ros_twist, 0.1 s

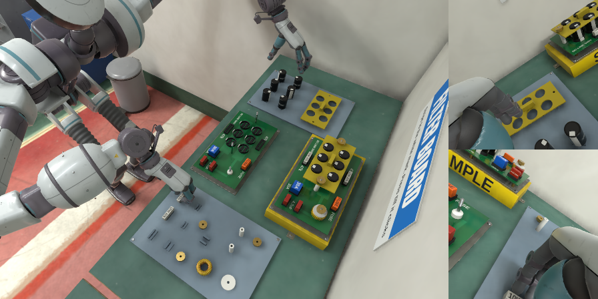R 677 -168 840, 6 0 -100, 100 0 6, 17, tips 21 38 154, 34 75 155, 9 75 155. L 722 487 973, 0 -1 -100, -100 0 0, 119, tips 21 14 152, 30 -130 154, 6 -130 154. Base. Camera 1031 -477 1721, -31 50 -81, 84 54 2

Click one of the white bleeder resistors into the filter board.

right_twist: {linear: {x: 0.000, y: 0.000, z: -0.008}, angular: {x: 0.00, y: 0.00, z: 0.00}}
right_gripper: {position: 0.000}
right_thumb: {thumb_x: 0.000, thumb_y: 0.021, thumb_z: 0.003}
right_index: {index_x: 0.000, index_y: -0.017, index_z: 0.001}
right_middle: {middle_x: 0.000, middle_y: -0.018, middle_z: 0.001}
left_twist: {linear: {x: 0.000, y: 0.000, z: 0.000}, angular: {x: 0.00, y: 0.00, z: 0.00}}
left_gripper: {position: 0.119}
left_thumb: {thumb_x: 0.000, thumb_y: 0.000, thumb_z: 0.000}
left_index: {index_x: 0.000, index_y: 0.000, index_z: 0.000}
left_middle: {middle_x: 0.000, middle_y: 0.000, middle_z: 0.000}
cmd_vel: {linear: {x: 0.000, y: 0.000}, angular: {z: 0.00}}
